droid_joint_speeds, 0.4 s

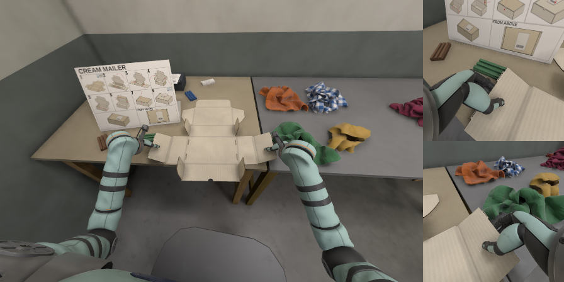R joints 24 17 -15 111 34 -100 121, 536 -161 36, 32 54 -78, 65 -72 -23, 13, tips 13 25 104, 17 56 105, 3 44 105. L joints 10 20 13 118 48 -107 115, 475 345 28, 38 -49 -79, -40 -85 34, 2, tips 15 -27 104, 19 -47 104, 5 -37 101. Torso joints 217. Base. Head 10 44. Camera 152 14 552, 59 13 -80, 17 -98 -3

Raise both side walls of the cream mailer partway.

[0.00, 0.00, 0.00, 0.00, 0.00, 0.00, 0.00, 1.00, 0.004, 0.051, -0.021, 0.000, -0.034, -0.012, 0.002, -0.018, -0.008, 0.00, 0.00, 0.00, 0.00, 0.00, 0.00, 0.00, 1.00, 0.000, 0.000, 0.000, 0.000, 0.000, 0.000, 0.000, 0.000, 0.000, 0.000, 0.000, 0.000, 0.000, 0.00, 0.00]
